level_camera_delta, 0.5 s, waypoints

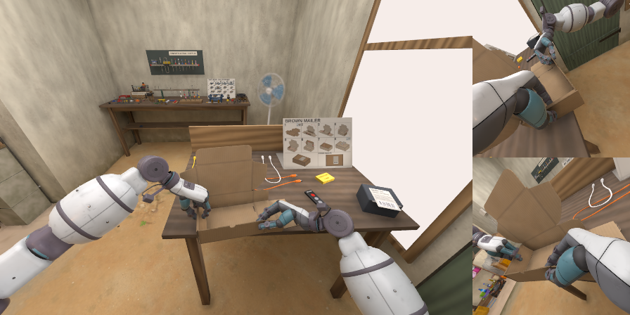R 94 536 412, -90 37 -23, -18 15 97, 0, tips 21 44 153, 30 61 153, 5 64 154. L -148 533 443, 1 100 0, -99 1 -16, 0, tips 22 -47 152, 24 -79 154, 9 -55 80. Base. Head 0 31. Camera 1413, 0 52 85, 100 0 0

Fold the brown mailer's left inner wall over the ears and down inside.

R500500500499500500500t503524491i499490495m502488494 L499499500501500490500t502479492i503519494m500499499 B500500500
